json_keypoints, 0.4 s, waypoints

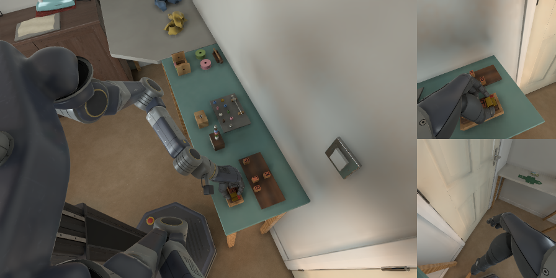R 345 -328 239, 41 27 -87, 19 -96 -20, 96, tips 15 -12 123, 21 106 124, 4 106 125, -13 107 122, -28 104 102. L 386 -9 49, 1 -38 -92, -100 -2 0, 15, tips 15 -25 124, 16 -66 125, 7 -45 63, -10 -42 56, -22 -42 51. Base. Camera 281 -225 855, 10 49 -86, 94 -32 -8
{"right": {"points": [296.3, -359.9, 344.1, 334.1, -272.4, 251.0, 356.3, -383.8, 227.6], "thumb": [14.9, -12.0, 123.1], "index": [21.1, 105.6, 124.2], "middle": [3.9, 106.3, 125.3], "ring": [-12.6, 106.7, 121.6], "little": [-28.2, 104.4, 102.2]}, "left": {"points": [384.4, 36.6, 160.3, 367.9, -9.5, 49.4, 403.1, -8.7, 49.4], "thumb": [15.1, -24.9, 124.4], "index": [15.6, -65.6, 125.4], "middle": [6.7, -44.6, 62.8], "ring": [-10.4, -42.1, 56.1], "little": [-22.3, -41.8, 50.8]}, "base": [0.0, 0.0, 0.000]}

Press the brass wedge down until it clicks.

{"right": {"points": [296.4, -359.6, 344.3, 334.2, -272.2, 251.0, 356.4, -383.6, 227.7]}, "left": {"points": [377.8, 23.2, 179.9, 361.8, -10.1, 64.2, 399.8, -9.4, 64.9], "thumb": [15.2, -23.1, 124.4], "index": [14.6, -70.4, 125.4], "middle": [6.7, -43.5, 73.7], "ring": [-10.5, -40.4, 61.7], "little": [-21.0, -38.8, 58.5]}, "base": [0.0, -0.1, 0.000]}
